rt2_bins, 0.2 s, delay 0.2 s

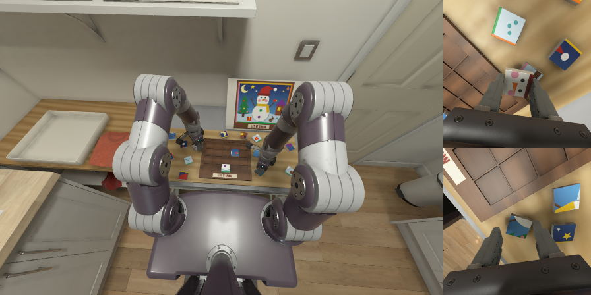R 324 -177 69, 0 1 -100, 94 -33 0, 53. L 438 162 72, 0 2 -100, 78 63 1, 44. Base. Camera 11 4 771, 51 3 -86, 5 -100 0

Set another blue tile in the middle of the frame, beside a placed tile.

0 128 85 127 127 129 107 111 124 86 125 128 130 83 157 128 128 128
